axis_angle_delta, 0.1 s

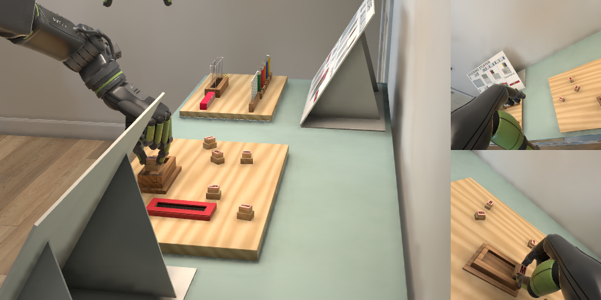R 426 -300 78, 3 -2 -100, 93 -36 4, 5, tips 15 33 124, 15 61 126, 6 45 62, -10 42 56, -22 42 51. L 425 -37 312, 0 0 -100, -100 0 0, 96, tips 15 12 123, 21 -106 124, 4 -106 125, -13 -107 122, -28 -104 102. Base. Camera 357 -1536 530, 15 93 -34, 99 -16 0

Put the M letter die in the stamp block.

right position: 0.0 0.0 -0.4; gripper: 0.0; thumb: 0.1 1.2 -0.4; index: 0.2 -1.1 -0.3; middle: 0.0 0.0 0.0; ring: 0.0 0.0 0.0; little: 0.0 0.0 0.0
left position: 0.0 0.0 0.0
base: 0.0 0.0 0.0
